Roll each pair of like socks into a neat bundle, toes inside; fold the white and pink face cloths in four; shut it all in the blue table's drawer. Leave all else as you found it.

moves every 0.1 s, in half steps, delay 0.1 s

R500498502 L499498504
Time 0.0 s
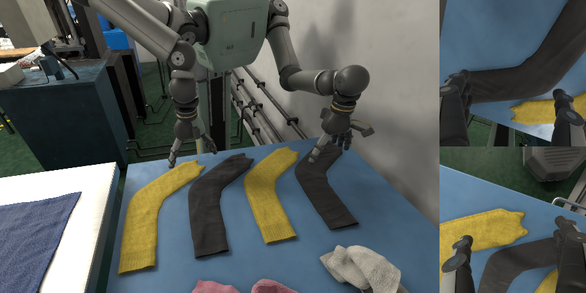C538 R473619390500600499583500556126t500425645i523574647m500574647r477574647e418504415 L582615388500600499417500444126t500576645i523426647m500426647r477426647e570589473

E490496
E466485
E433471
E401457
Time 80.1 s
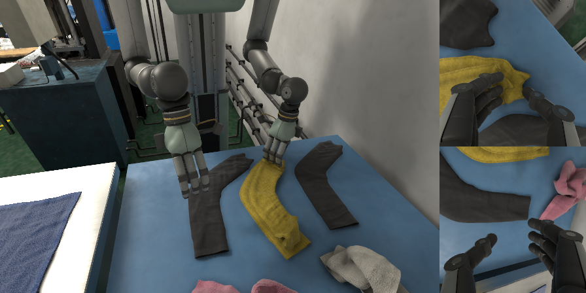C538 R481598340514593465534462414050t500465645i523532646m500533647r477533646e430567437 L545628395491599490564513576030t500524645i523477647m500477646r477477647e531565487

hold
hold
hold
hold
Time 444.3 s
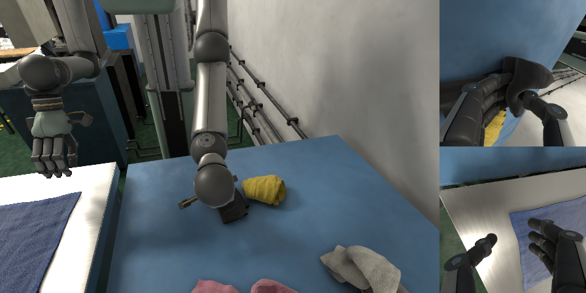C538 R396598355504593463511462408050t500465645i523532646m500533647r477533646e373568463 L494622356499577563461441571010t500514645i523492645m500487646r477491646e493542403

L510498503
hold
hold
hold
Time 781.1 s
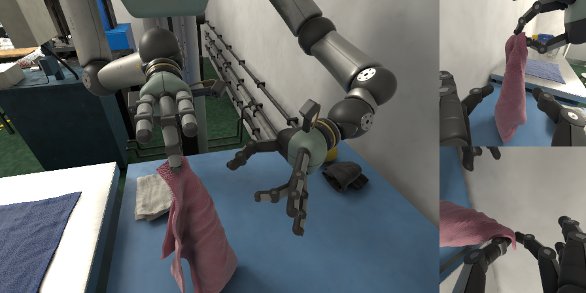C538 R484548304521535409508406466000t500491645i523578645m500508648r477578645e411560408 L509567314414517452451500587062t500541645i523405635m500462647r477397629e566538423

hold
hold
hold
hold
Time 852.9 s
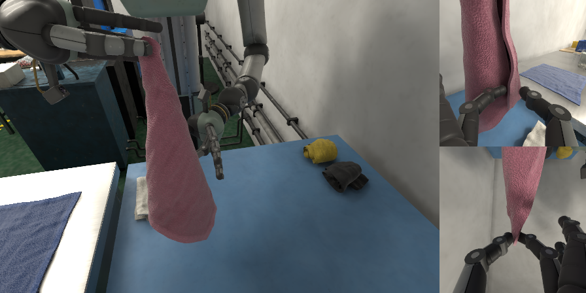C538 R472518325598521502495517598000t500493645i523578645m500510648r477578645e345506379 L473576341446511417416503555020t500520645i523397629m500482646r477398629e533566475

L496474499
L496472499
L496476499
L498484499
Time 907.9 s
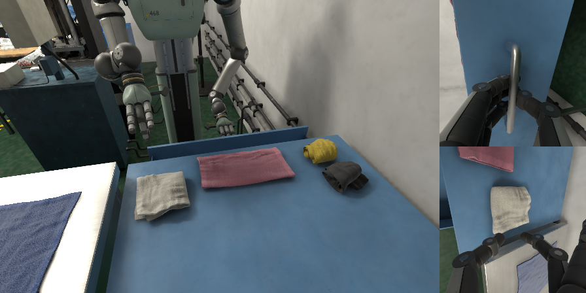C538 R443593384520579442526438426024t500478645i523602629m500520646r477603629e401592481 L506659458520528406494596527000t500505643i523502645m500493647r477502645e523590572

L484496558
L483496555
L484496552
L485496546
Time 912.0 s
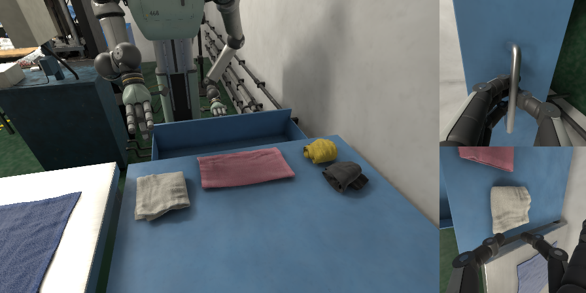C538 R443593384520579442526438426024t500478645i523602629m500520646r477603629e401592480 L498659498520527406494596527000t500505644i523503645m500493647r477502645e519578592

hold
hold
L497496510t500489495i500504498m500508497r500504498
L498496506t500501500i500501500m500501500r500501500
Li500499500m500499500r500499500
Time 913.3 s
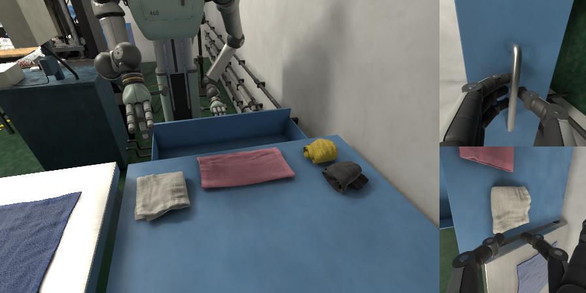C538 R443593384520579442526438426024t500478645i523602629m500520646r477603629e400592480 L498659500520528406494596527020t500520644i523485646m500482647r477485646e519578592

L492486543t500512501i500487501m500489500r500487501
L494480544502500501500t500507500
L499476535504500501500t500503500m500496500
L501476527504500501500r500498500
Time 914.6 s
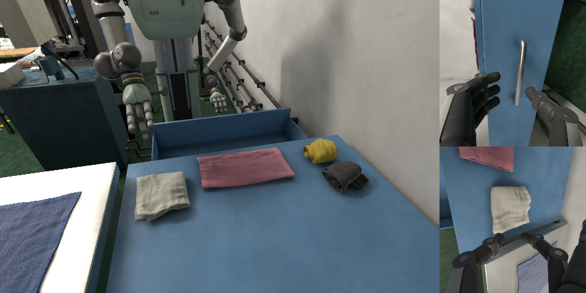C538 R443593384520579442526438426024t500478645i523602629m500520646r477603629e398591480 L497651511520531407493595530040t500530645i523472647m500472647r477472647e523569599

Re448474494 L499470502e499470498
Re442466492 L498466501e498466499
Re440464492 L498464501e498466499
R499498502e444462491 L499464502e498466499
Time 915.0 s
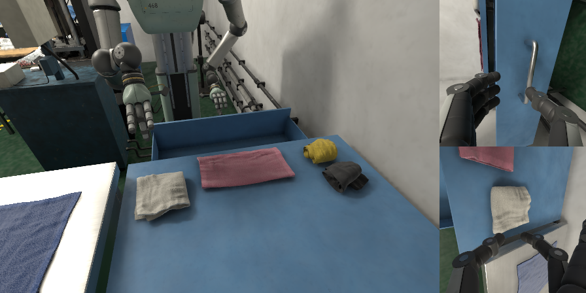C538 R443594384520579442526438425024t500478645i523602629m500520646r477603629e386584478 L497644511520531407494595530040t500530645i523472647m500472647r477472647e523562599

Re452464493 L499470502e498470499
R499496502e466472495 L499476502e498478499
Re480482497 L500484500e500486500
hold
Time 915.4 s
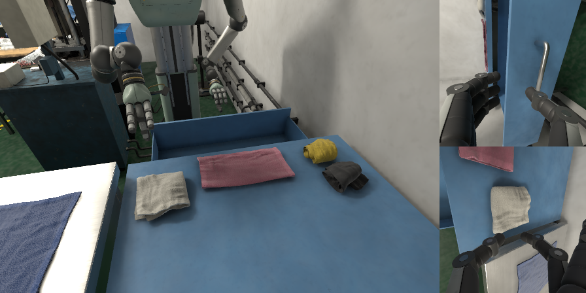C538 R443593384520579442526438425024t500478645i523602629m500520646r477603629e378578477 L497639511520531407494595530040t500530645i523472647m500472647r477472647e523557599

R499498502 L499498502
hold
hold
hold
Lt500503501i500495501m500497500r500495501
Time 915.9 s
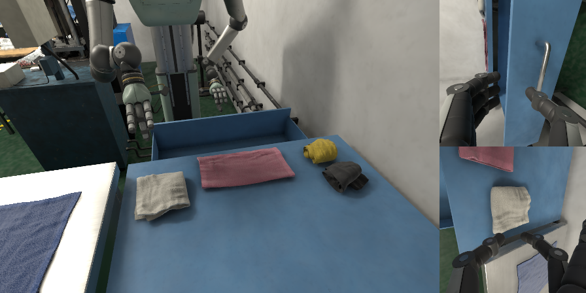C538 R443593384520579442526438425024t500478645i523602629m500520646r477603629e378578477 L497639511520531407494595530040t500530645i523472647m500472647r477472647e523556599

Lt500514504i500480503m500485503r500480503
Lt500528504i500452498m500469503r500452498
Lt500540500i500441488m500460499r500440488
Lt500536497i500451484m500467497r500451485
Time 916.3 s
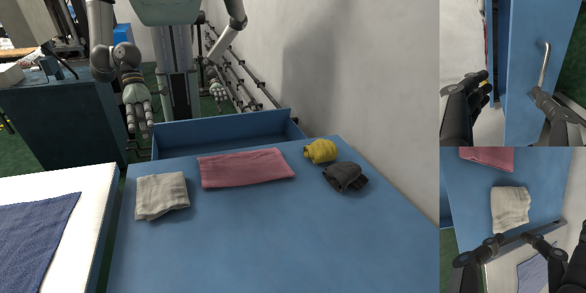C538 R443593384520579442526438425024t500478645i523602629m500520646r477603629e378578477 L497639511520531407494595530089t500551649i523432648m500445651r477432648e523556599

Lt500524496m500481496r500472487
Li500486491r500487491
Lt500505498i500492494r500490492
Li500492494
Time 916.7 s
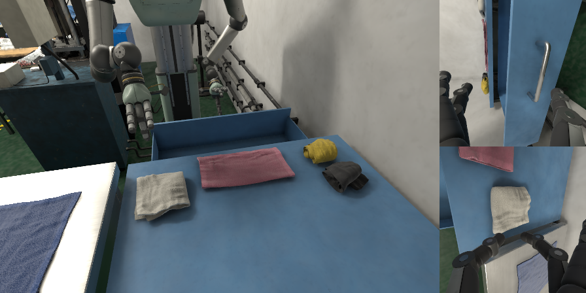C538 R443593384520579442526438425024t500478645i523602629m500520646r477603629e378578477 L497639511520531407494595530126t500574646i523403633m500427647r477402633e523556599

L505482497t500498499i500495496m500503500
L512456493502502501500t500494499m500507500
L517440490504502501500t500491500m500510500
L519434491504502501500t500489500m500511500
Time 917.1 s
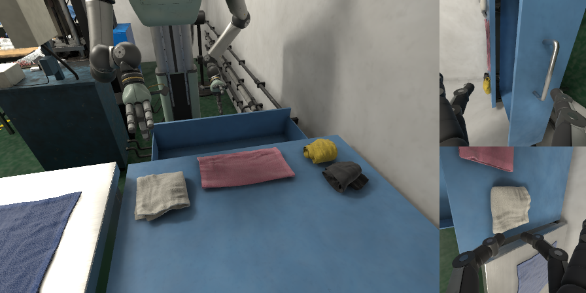C538 R443593384520579442526438425024t500478645i523602629m500520646r477603629e378578477 L499631510519533407493594532118t500569645i523398629m500433647r477397629e530552600

L518442480504504499500t500491500m500511500
L519454462505508495500t500492500m500511500
L520462450506510493500t500494499m500511499
L519464447508510494500t500494499m500511499
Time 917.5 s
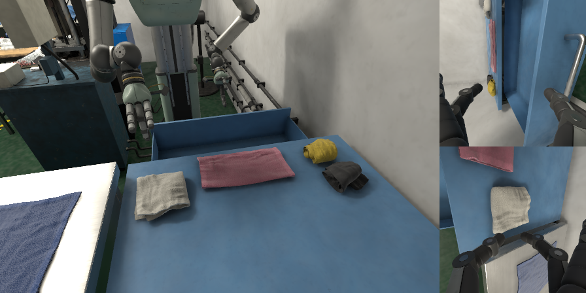C538 R443593384520579442526438425024t500478645i523602629m500520646r477603629e378578477 L504621502515537408498593537095t500559646i523398629m500447647r477397629e541546598

L519464447508512492500t500494499m500511500
L517468447509514490500t500493499m500511500
L514476448507516489500t500492500m500506501e550494460
L512484447508518488500t500491500m500505500
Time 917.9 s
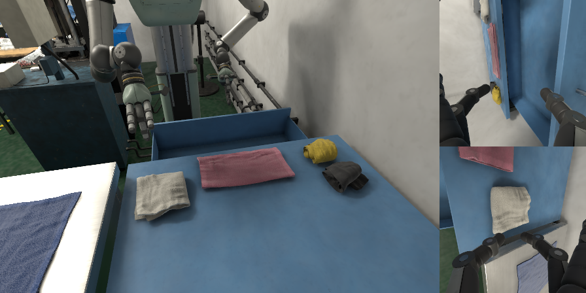C538 R443593384520579442526438425024t500478645i523602629m500520646r477603629e378578477 L508614490509542410508590542077t500552645i523398629m500458646r477397629e552544591

L510488449510520486500t500491500m500505500
L510488447511520484500t500490500m500504500
L510490449510520486500t500491500
L510490447510520486500t500496500i500501501m500511499r500502501
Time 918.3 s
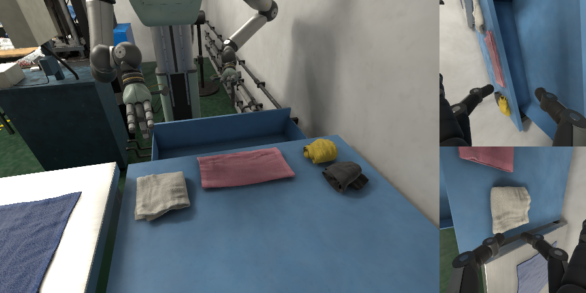C538 R443593384520579442526438425024t500478645i523602629m500520646r477603629e379578477 L510612479500548412524585547063t500543645i523398629m500463647r477397629e562543582

L510490447510520486500t500499500i500499500m500501500r500500499
L510488447509520484500t500498500m500499500r500499500
L510488449511520484500
L508488446510522486500
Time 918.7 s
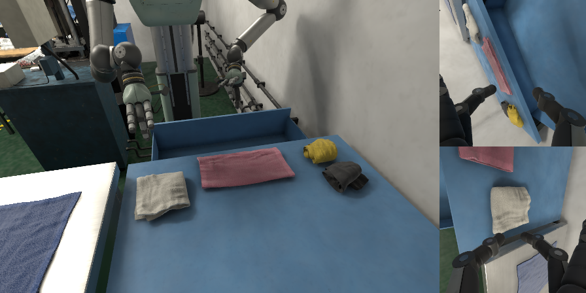C538 R443593384520579442526438425024t500478645i523602629m500520646r477603629e379578477 L512611467494555417540578548059t500540645i523398630m500464647r477397629e570540572

L507490446510522486500
L504494449509520484500t500499500
L502494449509518482500
L499494450509518482500
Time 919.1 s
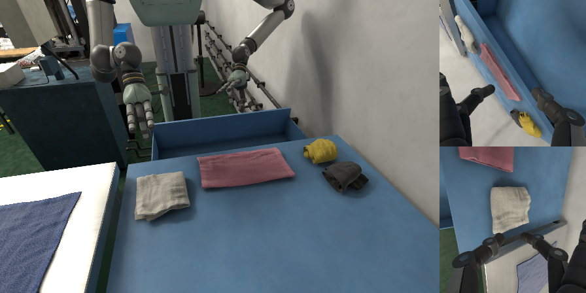C538 R443593384520579442526438425024t500478645i523602629m500520646r477603629e379578477 L514609455489562422556568546058t500539645i523399630m500464647r477397629e575539562

L499494450509518484500
L500496448509520484500
L499496450511518482500
L499496450511518482500
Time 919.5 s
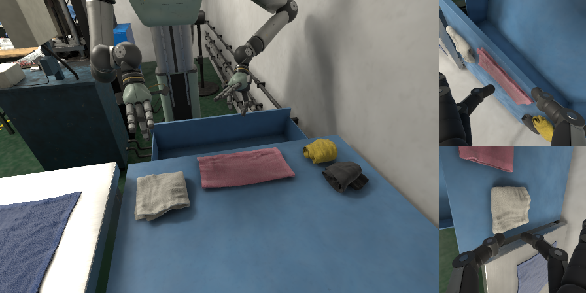C538 R443593384520579442526438425024t500478645i523602629m500520646r477603629e379578477 L514609444487569428571557542058t500539645i523399630m500464647r477397629e576541552

L499496450509520482500
L499496450509520484500
L497496449509518484500
L497496449509518482500
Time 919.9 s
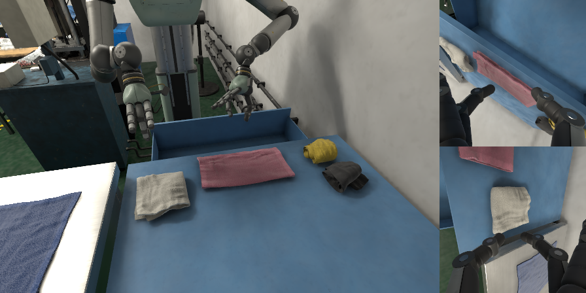C538 R443593384520579442526438425024t500478645i523602629m500520646r477603629e379578477 L514608432487575435583544534058t500539645i523399630m500464647r477397629e574547540

L498496448511518482500
L497500443511516482500
L496504439511512482500
L495506436513512483500
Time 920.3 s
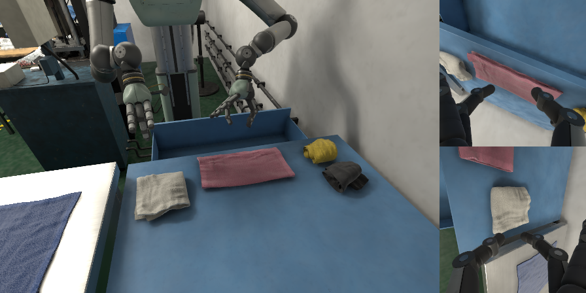C538 R443593384520579442526438425024t500478645i523602629m500520646r477603629e379578477 L514609420490581442591530527058t500539645i523399630m500464647r477397629e568553523

L495506434513512483500
L493506434511510482500
L495506434511510482500
L495506436511510482500
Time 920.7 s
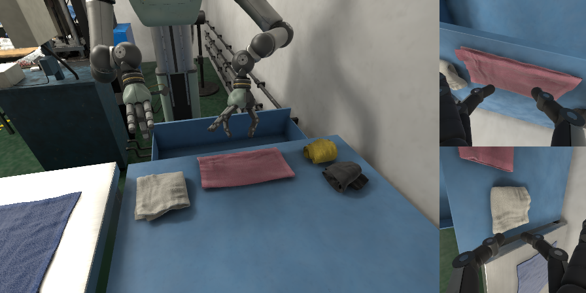C538 R443593384520579442526438425024t500478645i523602629m500520646r477603629e379578477 L513611405496587450596516521058t500539645i523399630m500464647r477397629e559555504

L496512439511508484500
L497522441510504486500
L501530444509500488500
L503532445509498490500
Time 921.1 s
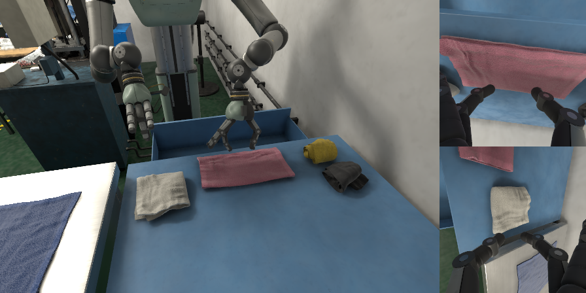C538 R443593384520579442526438425024t500478645i523602629m500520646r477603629e379578477 L513616392504590457598504518058t500539645i523399630m500464647r477397629e549553488

L502524461507498491500
L500510485
hold
hold
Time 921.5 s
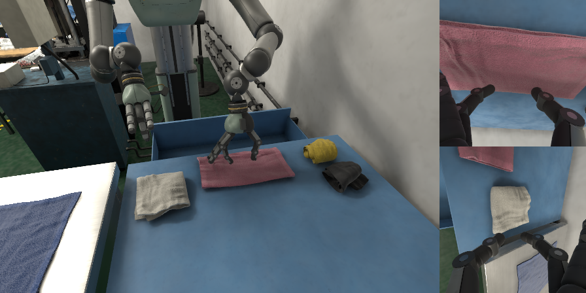C538 R443593384520579442526438425024t500478645i523602629m500520646r477603629e379579477 L514619386508591460598500519058t500539645i523399630m500464647r477397629e545552483

hold
hold
L500504500506500502500
L500510500510500503500
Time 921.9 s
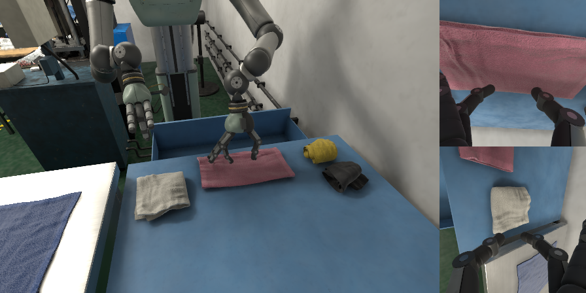C538 R443593384520579442526438425024t500478645i523602629m500520646r477603629e379579477 L514620387507592461598500519058t500539645i523399630m500464647r477397629e544552482

L499510498510502503500
L498508499510502501500
L500508500512502501500
L498510499512502503500
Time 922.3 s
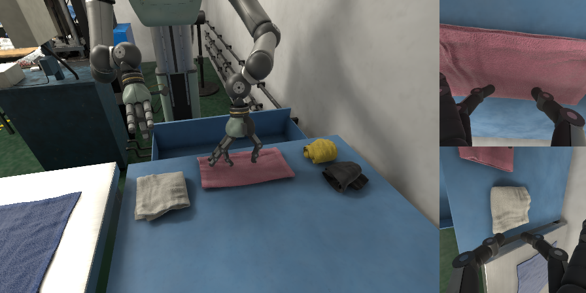C538 R443593384520579442526438425024t500478645i523602629m500520646r477603629e379579477 L514623386505595469598500518058t500539645i523399630m500464647r477397629e540550478

L501510498510500503500
L498510501508500500500
L499510502
L499510502500500500500
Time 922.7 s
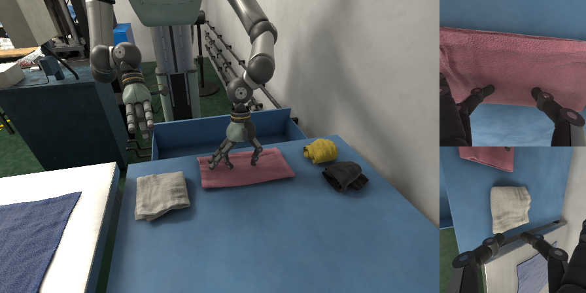C538 R443593384520579442526438425024t500478645i523602629m500520646r477603629e379579477 L514625386504597475598500517058t500539645i523399630m500464647r477397629e537549475

L501512502
L499510504
L499506504
hold
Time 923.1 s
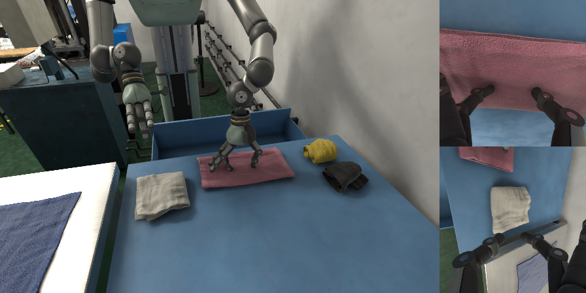C538 R443593384520579442526438425024t500478645i523602629m500520646r477603629e379579477 L514628386504597474598500518058t500539645i523399630m500464646r477397629e537549475

L499500502
Lt500499500
hold
L498500501499500502500m500499500
L496502501499500504500
L497504503
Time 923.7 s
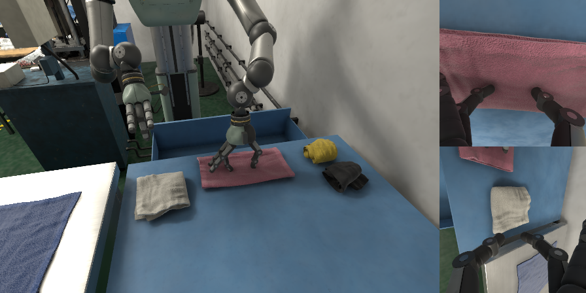C538 R443593384520579442526438425024t500478645i523602629m500520646r477603629e379579477 L514628385503597474598501517058t500539645i523399630m500464646r477397629e537549475

L497504503
hold
Lt500499500
Lm500498501
hold
Lt500498500m500501501
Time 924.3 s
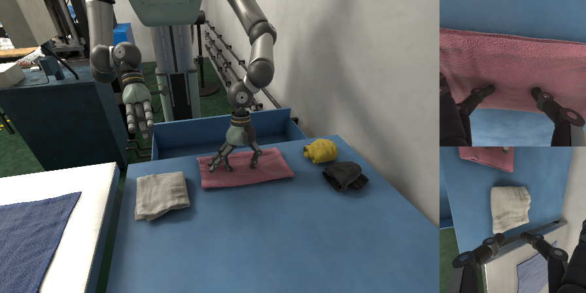C538 R443593384520579442526438425024t500478645i523602629m500520646r477603629e379578477 L513628386503596474598502518058t500539645i523399630m500464647r477397629e537550475

Lt500495500m500505500
hold
Lt500495500m500505500
Lt500495500m500505500
Lt500495500m500505500
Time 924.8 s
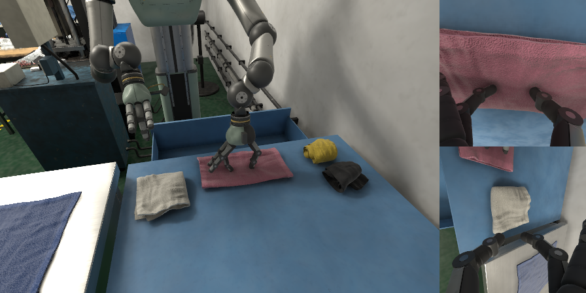C538 R443593384520579442526438425024t500478645i523602629m500520646r477603629e379578477 L513628385503596474598502517050t500535645i523399630m500468647r477397629e537550475

Lt500495500m500505500
Lt500495500m500505500
Lt500495500m500505500
Lt500495500m500505500
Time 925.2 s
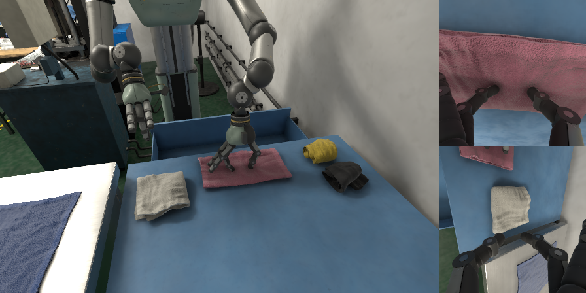C538 R443593384520579442526438425024t500478645i523602629m500520646r477603629e379578477 L513628385503596474598502517042t500532645i523399630m500472647r477397629e537550475

Lt500495500m500505500
Lt500495500m500505500
Lt500495500m500505500
Lt500495500m500505500
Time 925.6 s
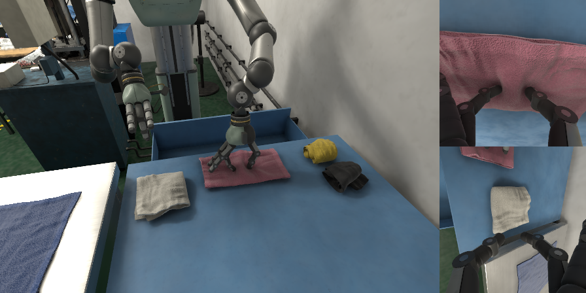C538 R443593384520579442526438425024t500478645i523602629m500520646r477603629e379578477 L513628385503596474598502517034t500527645i523399630m500476646r477397629e537550475

Lt500495500m500505500
Lt500495500m500505500
Lt500495500m500505500
Lt500495500m500505500
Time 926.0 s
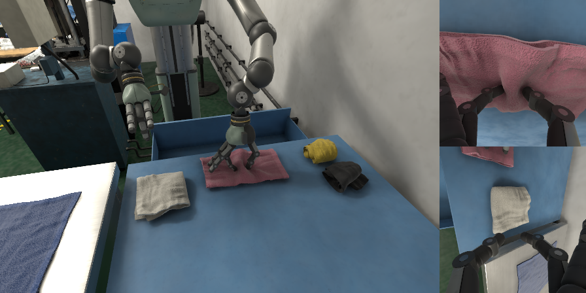C538 R443593384520579442526438425024t500478645i523602629m500520646r477603629e379578477 L513628385503596474598502517025t500523645i523399630m500480647r477397629e537550475

Lt500495500m500505500
Lt500495500m500505500
Lt500495500m500505500
Lt500495500m500505500
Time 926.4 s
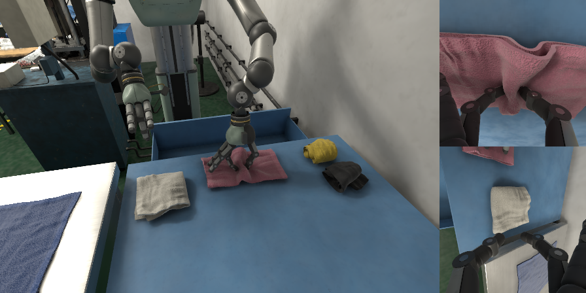C538 R443593384520579442526438425024t500478645i523602629m500520646r477603629e379578477 L513628385503596474598502517016t500519645i523399630m500485647r477397629e537550475

Lt500495500m500505500
Lt500495500m500505500
Lt500495500m500506500
Lt500495500m500506500
Lt500495498i500499499m500508497
Lt500485494i500501501m500522489r500504503
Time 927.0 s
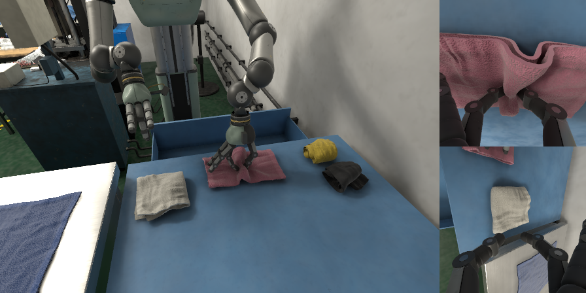C538 R443593384520579442526438425024t500478645i523602629m500520646r477603629e379578477 L513628385503596474598502517010t500515646i523399631m500488648r477397629e537550475

Lt500477488i500504504m500534479r500506505
Lt500475487i500507506m500536477r500506505
Li500508506m500535478r500506505
Lr500506505
